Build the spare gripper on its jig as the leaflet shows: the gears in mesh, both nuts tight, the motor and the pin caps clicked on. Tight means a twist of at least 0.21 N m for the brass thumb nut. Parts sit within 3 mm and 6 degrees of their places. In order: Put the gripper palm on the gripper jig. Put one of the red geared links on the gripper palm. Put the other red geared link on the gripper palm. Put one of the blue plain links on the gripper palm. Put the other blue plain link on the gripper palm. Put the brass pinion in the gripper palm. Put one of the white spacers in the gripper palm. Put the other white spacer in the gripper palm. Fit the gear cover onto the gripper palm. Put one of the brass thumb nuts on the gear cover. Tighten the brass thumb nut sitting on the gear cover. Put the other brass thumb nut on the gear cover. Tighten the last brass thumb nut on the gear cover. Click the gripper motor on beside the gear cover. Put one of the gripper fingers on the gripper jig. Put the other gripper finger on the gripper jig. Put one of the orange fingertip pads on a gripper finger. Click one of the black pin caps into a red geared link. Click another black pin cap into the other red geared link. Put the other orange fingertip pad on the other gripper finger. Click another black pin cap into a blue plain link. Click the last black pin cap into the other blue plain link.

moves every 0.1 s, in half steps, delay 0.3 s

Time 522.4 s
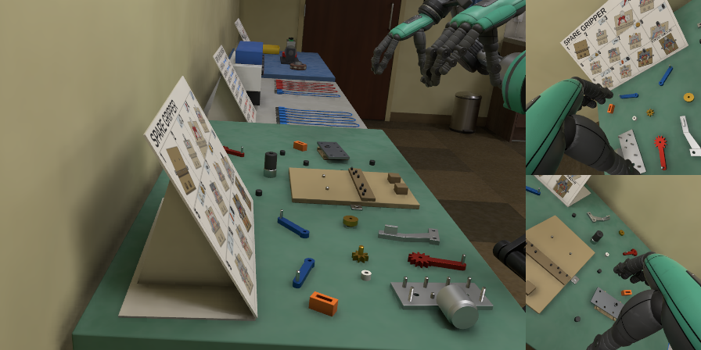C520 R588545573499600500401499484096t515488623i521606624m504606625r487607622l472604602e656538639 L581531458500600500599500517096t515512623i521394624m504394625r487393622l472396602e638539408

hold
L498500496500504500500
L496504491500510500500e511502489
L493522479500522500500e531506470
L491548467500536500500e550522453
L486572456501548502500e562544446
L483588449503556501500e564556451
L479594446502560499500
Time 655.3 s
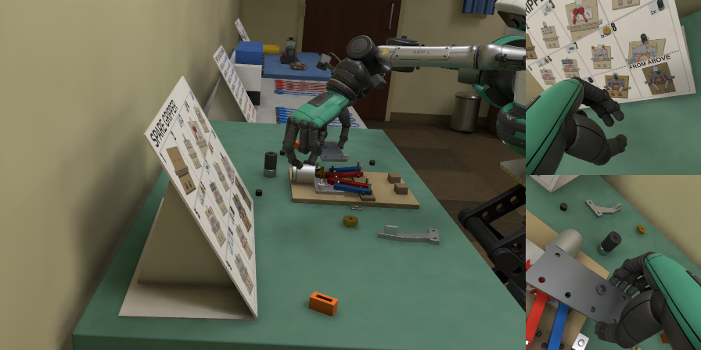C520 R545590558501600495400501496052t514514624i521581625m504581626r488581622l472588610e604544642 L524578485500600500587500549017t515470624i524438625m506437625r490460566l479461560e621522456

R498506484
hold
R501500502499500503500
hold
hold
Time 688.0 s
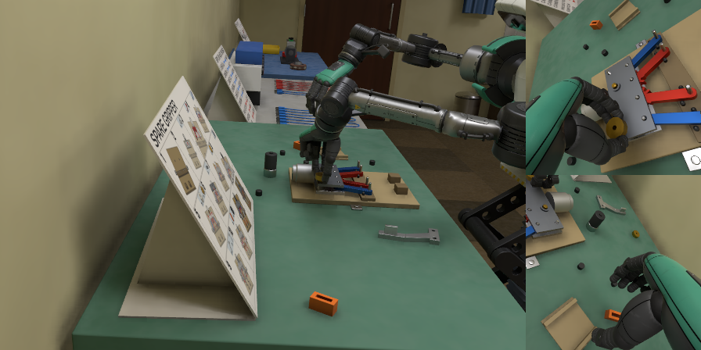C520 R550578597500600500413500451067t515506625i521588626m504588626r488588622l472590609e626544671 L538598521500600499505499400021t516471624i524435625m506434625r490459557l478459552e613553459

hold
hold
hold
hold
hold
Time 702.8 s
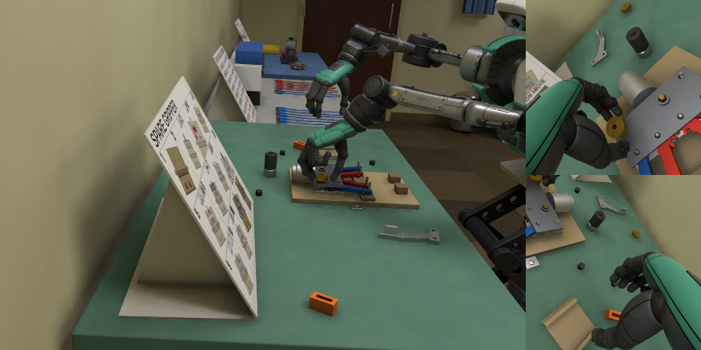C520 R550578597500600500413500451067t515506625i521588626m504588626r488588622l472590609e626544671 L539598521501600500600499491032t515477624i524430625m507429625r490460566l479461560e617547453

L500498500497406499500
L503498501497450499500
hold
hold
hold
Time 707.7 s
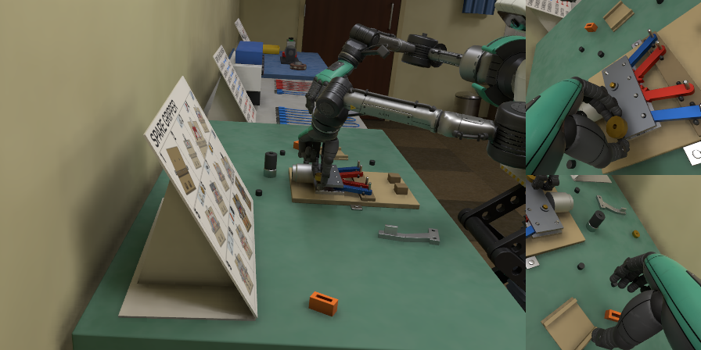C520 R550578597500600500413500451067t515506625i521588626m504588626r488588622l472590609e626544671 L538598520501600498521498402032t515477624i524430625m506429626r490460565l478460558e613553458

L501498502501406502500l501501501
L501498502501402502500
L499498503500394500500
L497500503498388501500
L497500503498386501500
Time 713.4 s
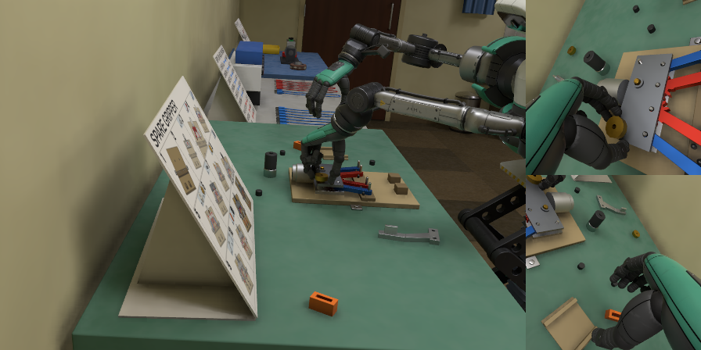C520 R550578597500600500413500451067t515506625i521588626m504588626r488588622l472590609e626544671 L539598521501600499574498433033t515477624i524430625m506429625r490460566l478460558e619549451

L496498502498388501500
L498498501498386501500
L498498501497384499500e443496587
L498498501497388499500
L501498502497422499500
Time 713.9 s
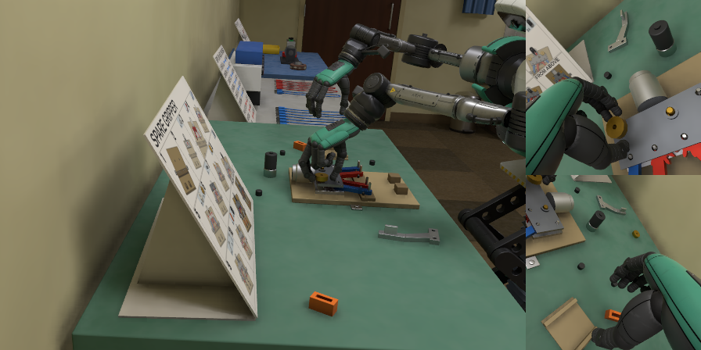C520 R550578597500600500413500451067t515506625i521588626m504588626r488588622l472590609e626544671 L538598521501600500598499519033t515477624i524430625m506429625r490460566l479461560e614546457

L503502501497466499500
hold
hold
hold
hold
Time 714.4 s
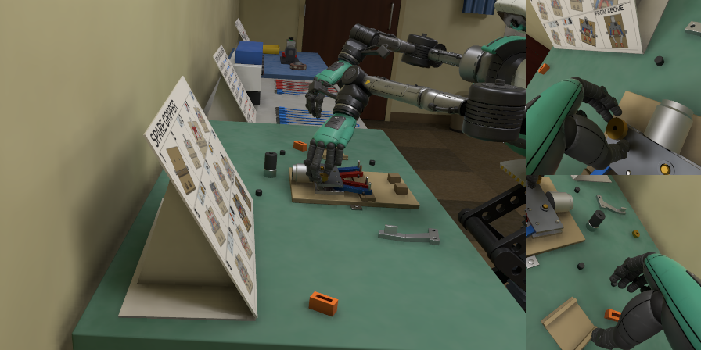C520 R550578597500600500413500451067t515506625i521588626m504588626r488588622l472590609e626544671 L538598522500600500558500582033t515477624i524430625m506429625r490460566l479461560e604547474

L501498502t500497500i500504500m500504500
L501498502502500499500t500491500i500510500m500509500
Lt500498500i500501500m500501500
L503500501500508500500t501493499i499502499m500502499r500500498l500499498
L503500501500546500500t501485496i499505498m500506497r500500497l501500497e519492462
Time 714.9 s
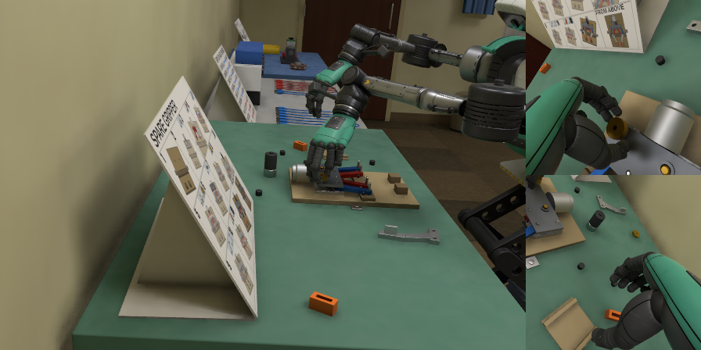C520 R550578597500600500413500451067t515506625i521588626m504588626r488588622l472590609e626544671 L538598521500600499558501582031t515477624i524430625m506430625r490460566l479461560e603547474

L503500501500586500500t502481494i499510497m500509496l501500497
L502498499500608500500t501483495r500500497l501500497
L502498499503614501500t501482494i498510497m500511496r500500497e555500419
L502498499503616501500l500500498
L502498499503614501500m500511497r500500497l500500498
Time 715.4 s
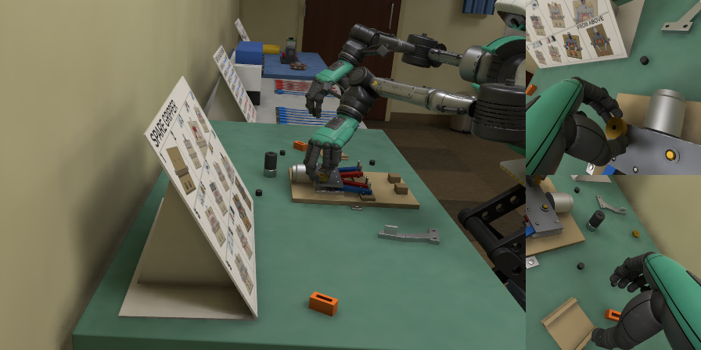C520 R550578597500600500413500451067t515506625i521588626m504588626r488588622l472590609e626544671 L538598522501600500580500560022t516471624i524434625m506433625r490460564l479461557e607546467

L502498499501606502500t500482495l500500498
L502498499503600501500e518508482
L502498499502596499500r499499498l500499498
L499498498502594499500
L499498498502598499500
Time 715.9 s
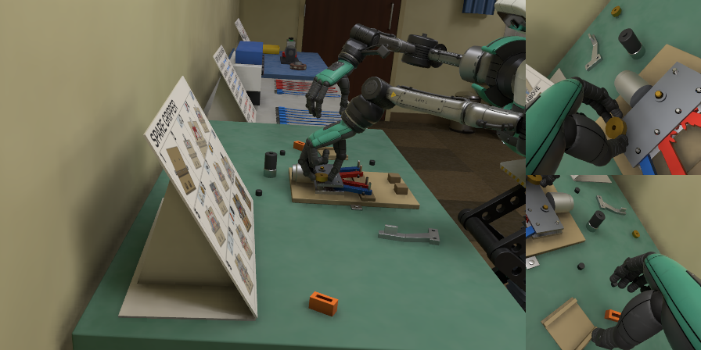C520 R550578597500600500413500451067t515506625i521588626m504588626r488588622l472590609e626544671 L538598521501600499594499465022t516471624i523435625m506433625r491460560l479461554e619548451

L499498498503604501500t500481494i499509498r500499498l500499499
L499498498503610501500e448514567
L498498501500614500500
L498498501500602500500
L501498502500560500500t499481494r500498499l500499500
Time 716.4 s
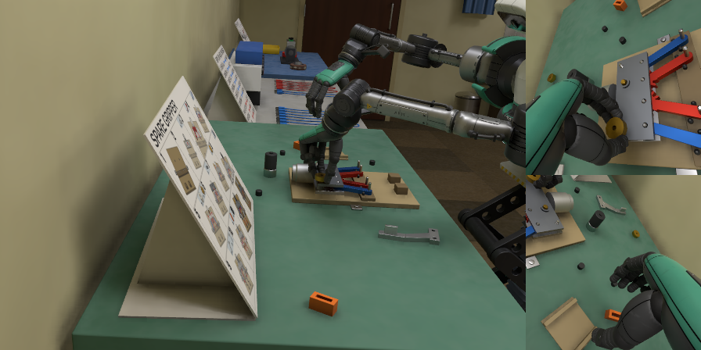C520 R550578597500600500413500451067t515506625i521588626m504588626r488588622l472590609e626544671 L539598521501600498532498405022t516471624i523435625m506434625r490459557l479459552e615553456

L501498502500522500500
hold
hold
Lt499487496i499505498m500506497
Lt500497500i500501500m500502500
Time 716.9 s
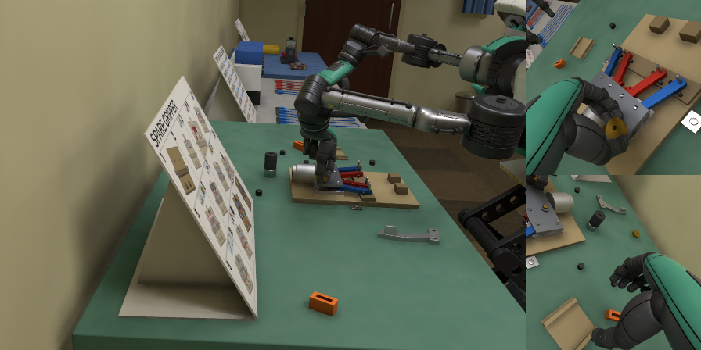C520 R550578597500600500413500451067t515506625i521588626m504588626r488588622l472590609e626544671 L538598521500600499466499406022t516471624i524435625m506434625r490457556l478458551e604553473

Lt500501500i500499500m500499500
Lt500501500i500499500m500498500
Lt500501500i500498500m500498500
Lt500501500i500497500m500497500
Lt500502500i500497500
Lt500502499
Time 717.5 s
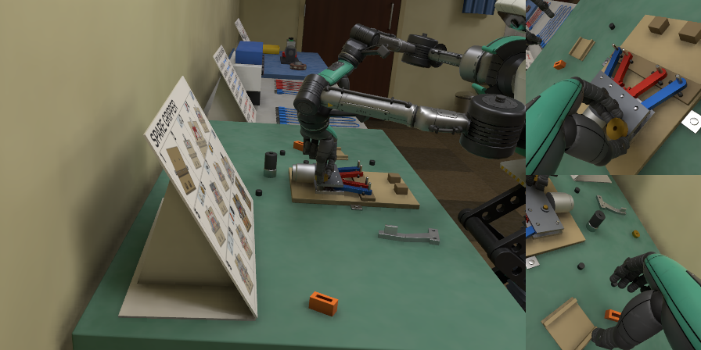C520 R550578597500600500413500451067t515506625i521588626m504588626r488588622l472590609e626544671 L538598521500600499465499406026t516474625i524434625m506432625r490457556l478458551e604553473

hold
Li500499500r500501502l500500502
Lt499501500r500502506l501502505
Lr500502504l501503505
L502500499500486500500r500502506l501502505
L502500499499446498500r500501505l500500503e530498442
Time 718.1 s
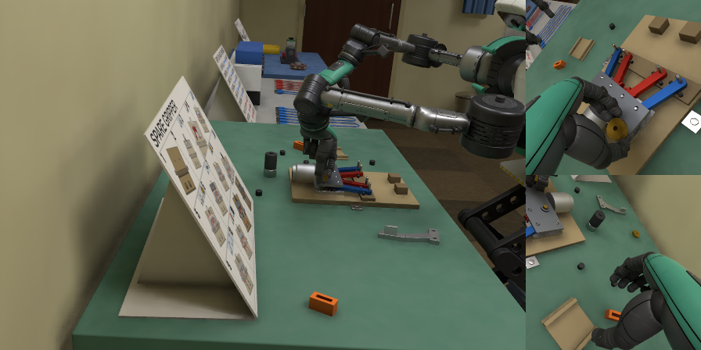C520 R550578597500600500413500451067t515506625i521588626m504588626r488588622l472590609e626544671 L538598521500600499465499406031t516476624i524430625m506430625r490457556l478458551e604553473

L502500499500410500500l500500502
L502498499500394500500l500500502
L503498501501392502500r500500501
L502498504501398502500e546476444
L502498506503404501500
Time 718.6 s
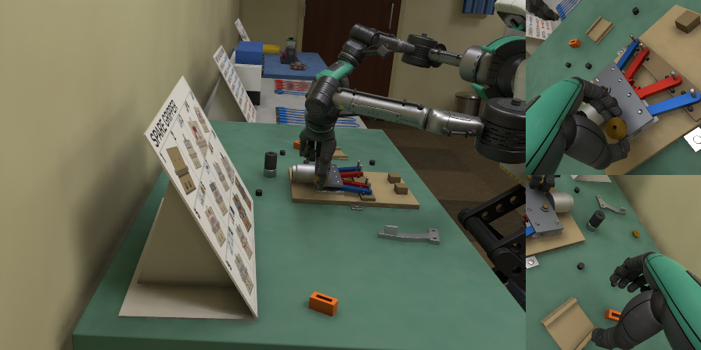C520 R550578597500600500413500451067t515506625i521588626m504588626r488588622l472590609e626544671 L538598521501600498499498400032t515477624i524430625m506430625r490460565l478460558e609553463

L502498504503408501500
L501498502501408502500e505492496
L501498502500404500500
L499498503500398500500
L499500503500392500500
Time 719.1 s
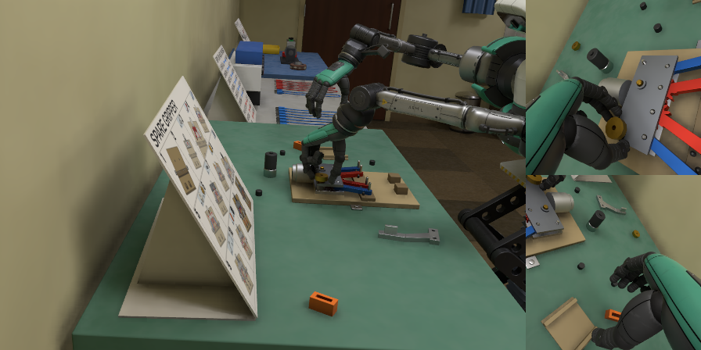C520 R550578597500600500413500451067t515506625i521588626m504588626r488588622l472590609e626544671 L538598521501600499578498437033t515477624i524430625m506430625r490460566l478461559e619548450

L497500503498390501500
L498498501498388501500e445496575
L498498501497388499500e445486586
L501498502497408499500
L501500502497450499500
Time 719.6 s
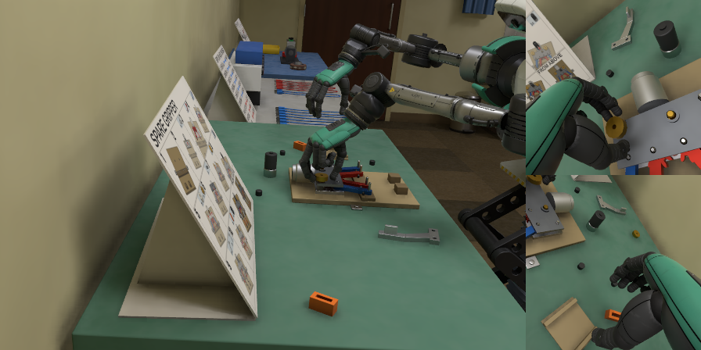C520 R550578597500600500413500451067t515506625i521588626m504588626r488588622l472590609e626544671 L538598522501600501597499525033t515477624i524430625m506429625r490460566l478461559e613548458

hold
hold
hold
hold
Lt500499500i500502500m500503500
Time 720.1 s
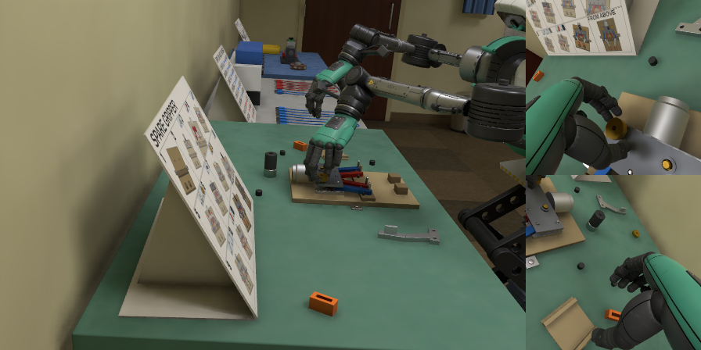C520 R550578597500600500413500451067t515506625i521588626m504588626r488588622l472590609e626544671 L538598522499600501564500577033t515477624i524430625m506429625r490460566l478461559e604546472

Lt500493500i500507500m500508500
Lt500492500i500508500m500505500
Lt500495499i499501499m500502498
Lt501488496i499503498m499506496r500500497l500500498
L501500502500508500500t502479493i498508497m499511495l501500497
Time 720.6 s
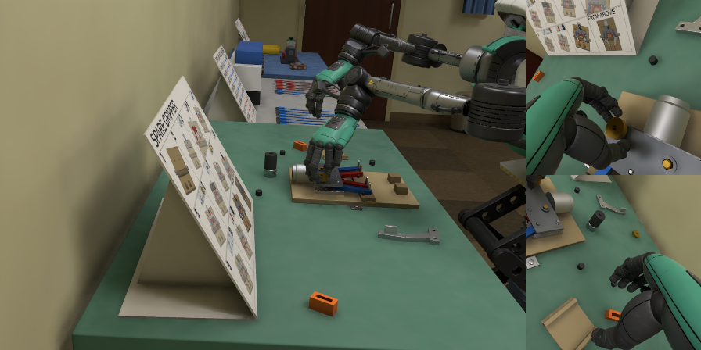C520 R550578597500600500413500451067t515506625i521588626m504588626r488588622l472590609e626544671 L538598522500600500564500576028t515475624i524432625m506432626r490460566l478461559e604546472

L503498501500544500500t502479493i499510497r500500497
L503498501500584500500t502478493i499512497m500514496r500500497l501499498e539492432
L504498498500606500500t500486496i499509498m500510497r500500497l501500498
L504498498500610500500t499484495m500511497l500500498
L504500500500610500500t498481493i498510497m500511495r500500497l500500498e553506435
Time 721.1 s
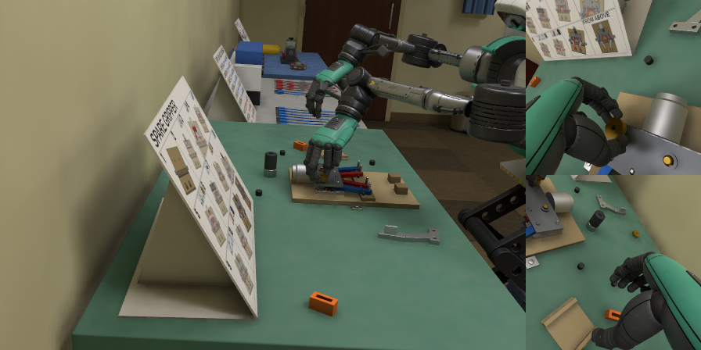C520 R550578597500600500413500451067t515506625i521588626m504588626r488588622l472590609e626544671 L538598522500600500574500568022t516470623i523434625m505433625r490460563l479460557e606547469

L504500500501610502500t498478492i498511496m500512495l500500498
L504498498503604501500r500499497l500499498
L504498498502598499500l500499498
L502498499502594499500t497479493
L502498499503592501500t496480493r499499499l500499499
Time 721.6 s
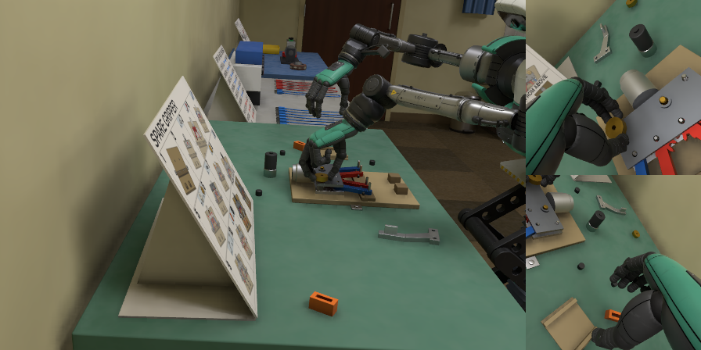C520 R550578597500600500413500451067t515506625i521588626m504588626r488588622l472590609e626544671 L538598522501600498597499478020t518470623i524435625m505434625r491460559l479460554e618547452

L502498499503594501500e476516525
L499498498500602500500t493480492i499511497m501512495r499498499
L499498498500610500500
L499498498502612499500t489480492
L497498497502598499500i499506498m501513495
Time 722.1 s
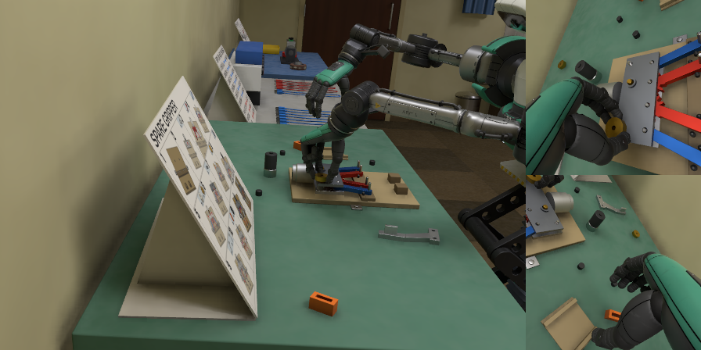C520 R550578597500600500413500451067t515506625i521588626m504588626r488588622l472590609e626544671 L539598521500600499548499412019t521469623i523435624m504434625r490458556l478458551e617551453

L495498498500560500500
L494498500t487484493i499503499
hold
Lt484485493
Lt493491497i500502499m500509497
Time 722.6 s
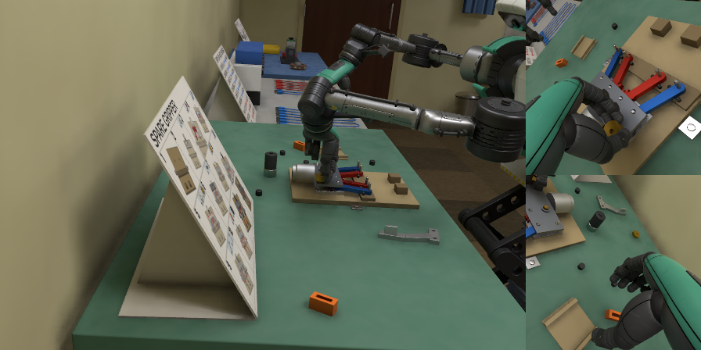C520 R550578597500600500413500451067t515506625i521588626m504588626r488588622l472590609e626544671 L540598521501600500467500406013t523465622i523441623m506434624r490457556l478458551e605554471

Lt499498499i501500500m500502499
Lt501501500i500499500m499500500
Lt500502500i500498500m499499500
L494498500t498502500i499498500m500498500
Lt497502500i500497500m500497500
